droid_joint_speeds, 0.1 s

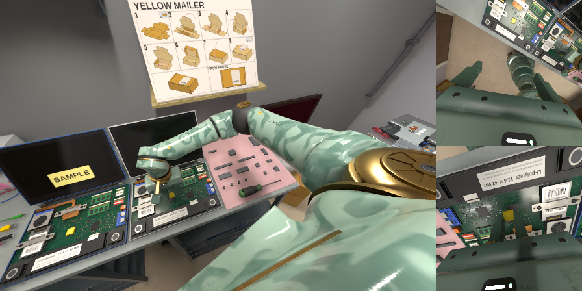R joints 79 19 -101 92 -132 91 66, 428 -52 55, -1 -1 -100, 26 96 -1, 20. L joints 133 57 -108 111 155 -120 92, 402 285 379, 0 0 -100, 0 -100 0, 110. Torso joints 398. Base. Head -36 46. Camera 112 -47 586, 56 -41 -72, -59 -81 0

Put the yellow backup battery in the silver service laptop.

[-0.11, -0.12, -0.02, -0.20, -0.04, -0.09, -0.01, 0.91, 0.00, 0.02, 0.00, 0.00, 0.00, 0.00, -0.01, 0.00, 0.000, 0.000, 0.000, 0.00, 0.00, 0.00]
